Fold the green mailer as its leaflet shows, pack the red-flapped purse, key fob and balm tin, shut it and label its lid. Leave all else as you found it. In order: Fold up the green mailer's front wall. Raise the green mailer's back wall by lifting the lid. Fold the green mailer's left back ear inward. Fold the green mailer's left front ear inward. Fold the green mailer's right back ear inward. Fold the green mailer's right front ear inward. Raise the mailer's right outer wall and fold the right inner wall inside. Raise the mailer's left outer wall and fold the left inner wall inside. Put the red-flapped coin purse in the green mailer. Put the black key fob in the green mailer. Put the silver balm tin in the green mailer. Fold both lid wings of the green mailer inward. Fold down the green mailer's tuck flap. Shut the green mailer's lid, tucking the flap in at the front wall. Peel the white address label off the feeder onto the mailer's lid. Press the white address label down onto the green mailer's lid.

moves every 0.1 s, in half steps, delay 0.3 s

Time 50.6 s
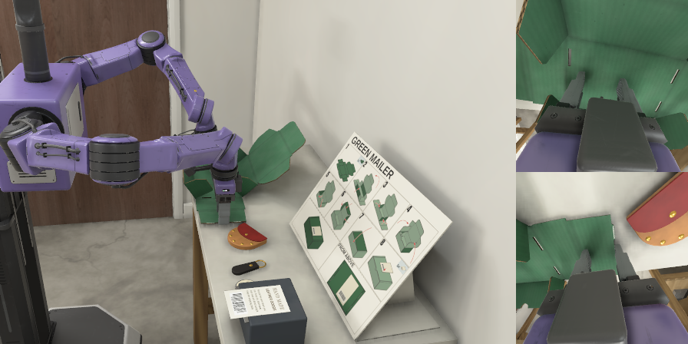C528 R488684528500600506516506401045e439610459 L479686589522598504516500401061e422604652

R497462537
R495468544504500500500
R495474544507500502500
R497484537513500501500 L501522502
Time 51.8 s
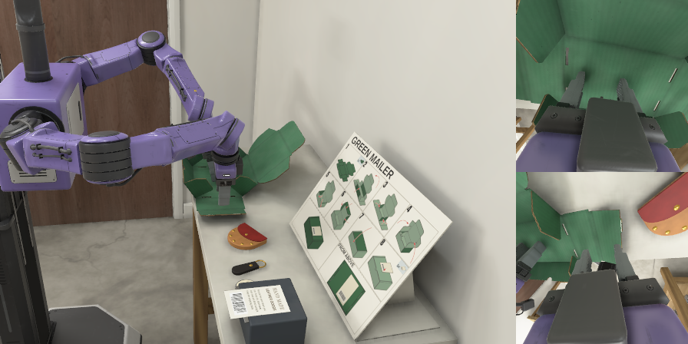C528 R488673529496596529516529406044e433613450 L478686589521598503516500401061e422604652

R504516500516500503500
hold
hold
hold
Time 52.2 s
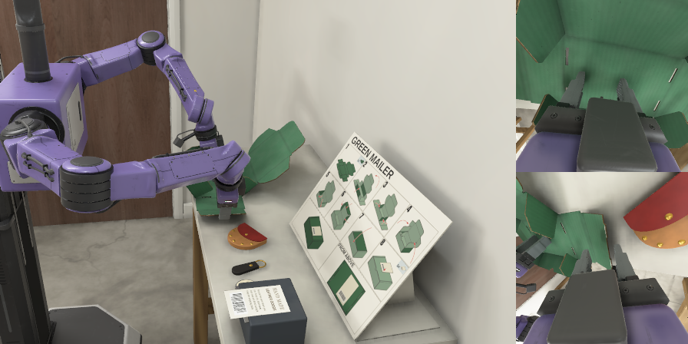C528 R488678525492587550514550415044e429619445 L478686589521598503516500401061e422604652

hold
hold
R504504500
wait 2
R501512515
R500518528
R498512535497500499500
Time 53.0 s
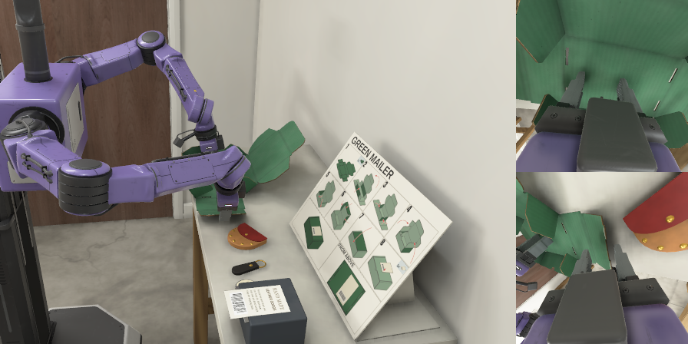C528 R488678525492586551514551415044e429620445 L478686589521598503516500401061e422604651

R499498532493500498500
R500486528489500498500
R498482524489500500500
R500488517
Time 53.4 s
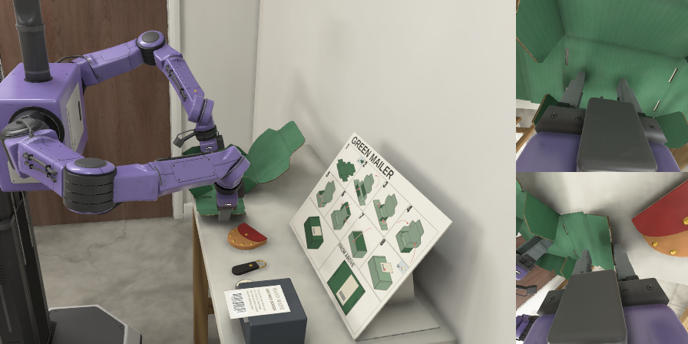C528 R488680530493587549514550414044e431619447 L478686589521598503516500401061e422604651

hold
hold
R503502501500500500494
hold
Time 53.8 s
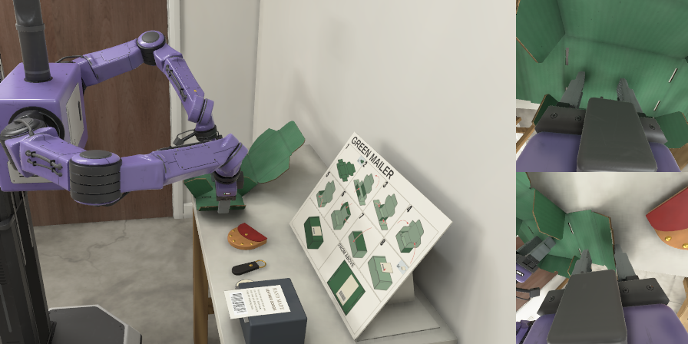C528 R487677533493589545514545412044e433616449 L478686589521598503516500401061e422604651

R504502500500500500494
R505502502
R505502502500500500494
hold
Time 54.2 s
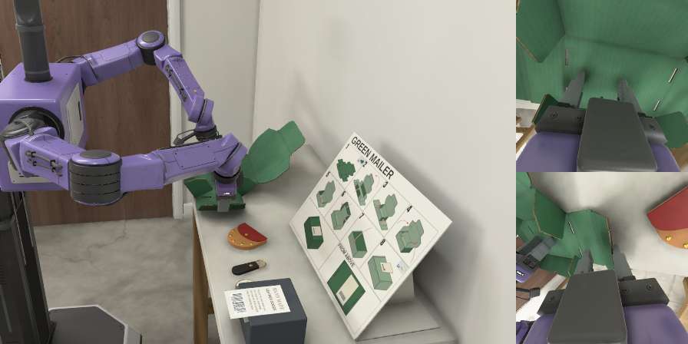C528 R487677533493589545515545412032e433616449 L478686589521598503516500401061e422604651

R503502501500502500494
hold
R504502500500500500494
hold
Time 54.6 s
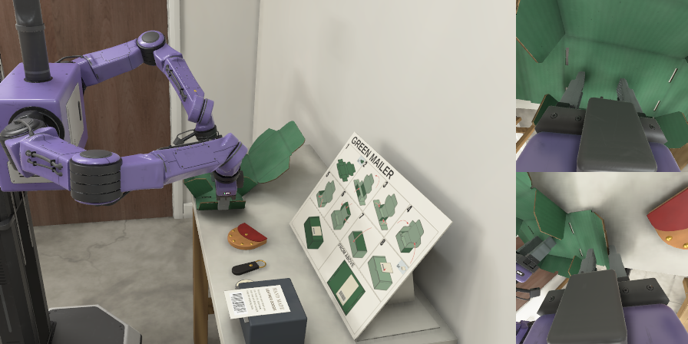C528 R487677533493589545515545412020e433616449 L478686589521598503516500401061e422604651

R504502500500500500495
hold
R503502501500500500497
hold
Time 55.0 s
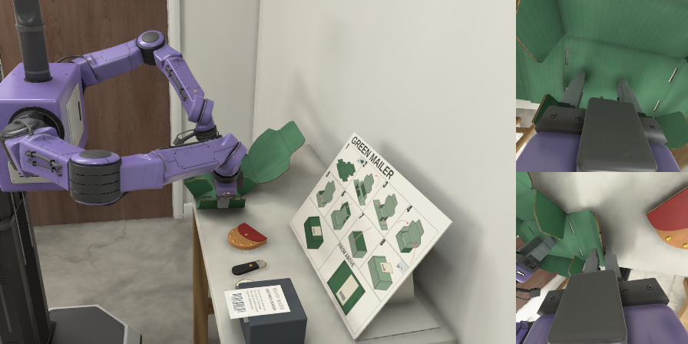C528 R487677533494589545515545412009e433616449 L478686589521598503516500401061e422604651

R504504500498500501497
hold
R506502498
R504494500492500501500
